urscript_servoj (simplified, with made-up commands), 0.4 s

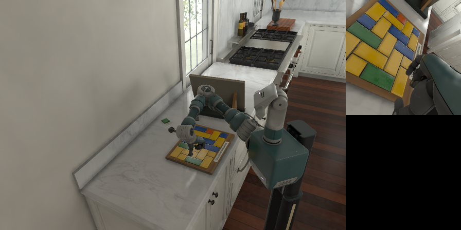R joints 125 71 -123 129 -69 113 15, 306 -295 115, 1 12 -99, -77 -63 -8, 33, tips 15 13 109, 15 80 110, 7 44 74, -10 41 64, -22 39 58. Torso joints 711. Base. Camera 660 753 1110, -19 -81 -55, -96 27 -6
servoj([2.1784, 1.2406, -2.1554, 2.2469, -1.2103, 1.9785, 0.2606])
rq_move(166)
set_thumb([0.015, 0.013, 0.109])
set_index([0.015, 0.080, 0.110])
set_middle([0.007, 0.044, 0.074])
set_ring([-0.010, 0.041, 0.064])
set_little([-0.022, 0.039, 0.058])
set_torso([0.711])
set_base([0.000, 0.000, 0.0000])

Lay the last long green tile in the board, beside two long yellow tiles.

servoj([2.2611, 1.1706, -2.0921, 2.3189, -1.1143, 1.9690, 0.4855])
rq_move(165)
set_thumb([0.015, 0.014, 0.109])
set_ring([-0.010, 0.040, 0.066])
set_little([-0.021, 0.039, 0.059])
set_torso([0.710])
set_base([0.000, 0.000, -0.0001])
